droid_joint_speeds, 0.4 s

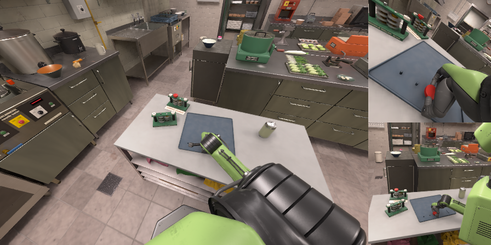R joints -12 28 128 -89 51, 392 -312 8, 0 0 -100, 79 -61 0, 17, tips 17 24 106, 17 68 107, 6 44 72, -10 41 63. Torso joints 578. Head -28 49. Camera 119 -38 633, 58 -31 -75, -48 -88 0

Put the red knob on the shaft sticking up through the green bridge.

[0.30, -0.13, 0.01, -0.24, -0.25, 0.97, 0.000, 0.007, 0.000, 0.000, -0.007, 0.000, 0.000, 0.000, -0.011, 0.000, 0.000, -0.008, 0.000, 0.00, 0.00]
